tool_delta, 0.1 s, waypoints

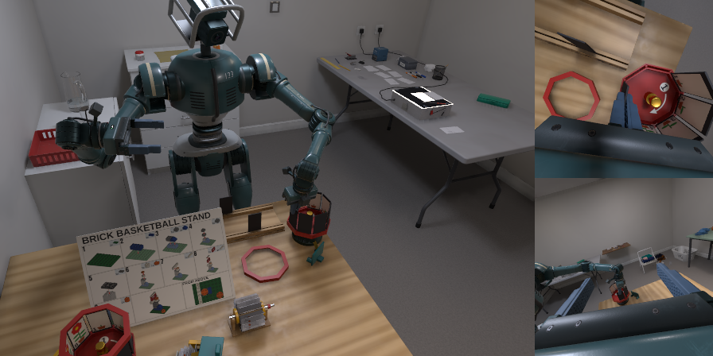R -266 475 856, 99 7 16, 15 5 -99, 110. L 126 876 1058, -12 97 22, 90 2 44, 2. Base. Camera 1789, 2 57 82, 100 -3 0

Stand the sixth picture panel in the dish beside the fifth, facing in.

R500499500 L500500500500501500522 B500500500
